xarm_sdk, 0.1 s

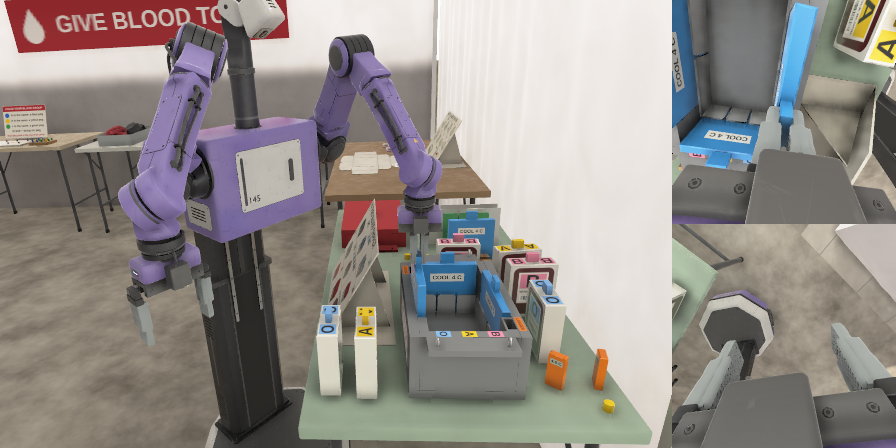R 375 -406 323, 0 0 -100, 0 -100 0, 94. L 467 145 259, 0 0 -100, -78 -63 1, 12. Base. Camera 1016 -671 724, -66 66 -36, 72 69 -5
right.set_servo_cartesian([374.8, -405.7, 323.1, -180.0, 0.0, 0.0])
right.set_gripper_position(850)
left.set_servo_cartesian([467.4, 145.2, 258.7, 179.7, 0.0, -50.8])
left.set_gripper_position(105)
base.move(0.0, 0.0, 0.0)

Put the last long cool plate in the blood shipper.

right.set_servo_cartesian([374.0, -405.6, 323.4, -180.0, -0.1, 0.0])
left.set_servo_cartesian([466.3, 145.2, 235.0, 179.7, 0.1, -50.8])
left.set_gripper_position(0)
